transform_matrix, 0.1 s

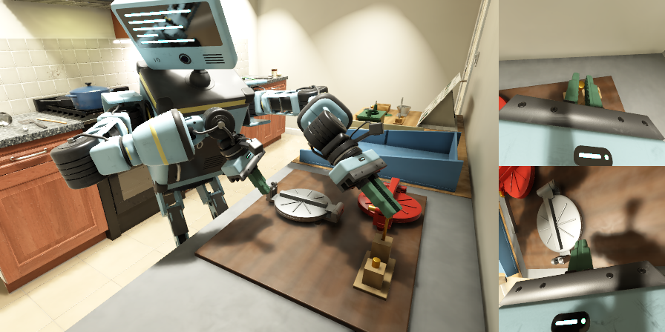R 531 -23 110, 24 45 -86, 40 -85 -34, 0. L 810 77 155, 82 5 -56, 7 -100 0, 12. Base. Camera 1063 -402 452, -78 49 -39, 54 84 -3
right matrix: 0.885 0.397 0.242 0.531 0.260 -0.854 0.450 -0.023 0.385 -0.335 -0.860 0.110; gripper: 0.000
left matrix: 0.562 0.068 0.824 0.810 0.041 -0.998 0.054 0.077 0.826 0.003 -0.564 0.155; gripper: 0.012
base: 0.000 0.000 0.000

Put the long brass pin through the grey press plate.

left matrix: 0.583 0.113 0.805 0.802 0.132 -0.990 0.043 0.083 0.802 0.081 -0.592 0.176; gripper: 0.000
